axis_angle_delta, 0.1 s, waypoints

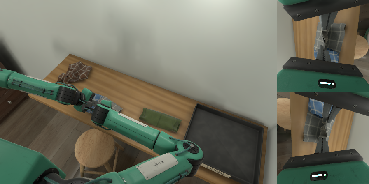R 527 -87 69, 55 19 -81, 80 16 58, 2. L 545 -13 71, 45 -37 -82, -79 28 -55, 3. Base. Camera 85 -393 927, 57 18 -80, 31 -95 0

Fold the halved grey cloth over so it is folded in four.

right position: -2.6 0.8 -2.8; rotation: -0.60 -0.71 0.37 5.6; gripper: 0.0
left position: -2.6 0.8 -2.8; rotation: -0.43 -0.88 0.18 4.3; gripper: 0.2
base: -0.1 0.1 0.0
